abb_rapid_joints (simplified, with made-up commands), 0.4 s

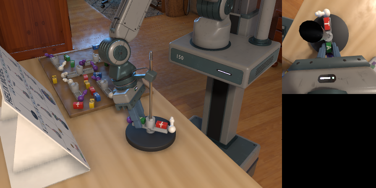R joints -2 45 0 96 24 48 -126, 582 84 44, -11 29 -95, 94 35 0, 22. Torso joints 490. Camera 1116 575 598, -63 -57 -54, -67 75 -1
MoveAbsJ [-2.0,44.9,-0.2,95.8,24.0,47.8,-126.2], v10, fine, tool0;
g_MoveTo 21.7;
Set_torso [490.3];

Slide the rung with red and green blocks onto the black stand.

MoveAbsJ [-1.9,45.7,-0.1,95.5,24.0,47.3,-126.2], v10, fine, tool0;
g_MoveTo 0.0;
